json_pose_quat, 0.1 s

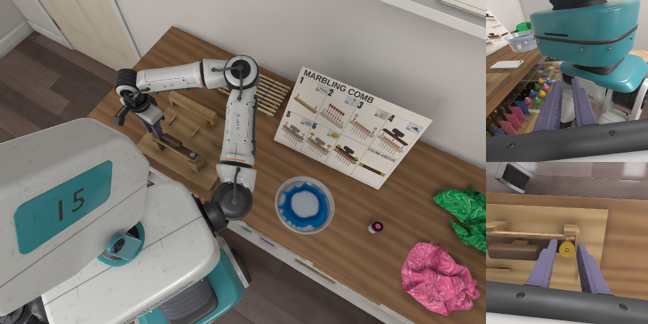R 444 -156 123, 0 0 -100, 92 39 0, 34. L 234 115 94, -70 -67 -25, -69 72 1, 17. Base. Camera -125 -171 993, 34 -20 -92, -51 -86 0
{"right": {"position": [0.444, -0.156, 0.123], "rotation": [0.003, -0.551, -0.834, -0.001], "gripper": 0.034}, "left": {"position": [0.234, 0.115, 0.094], "rotation": [0.568, 0.297, -0.733, 0.226], "gripper": 0.017}, "base": [0.000, 0.000, 0.000]}

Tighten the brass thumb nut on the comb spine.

{"right": {"rotation": [0.003, -0.345, -0.938, 0.000]}, "left": {"position": [0.234, 0.114, 0.094]}}
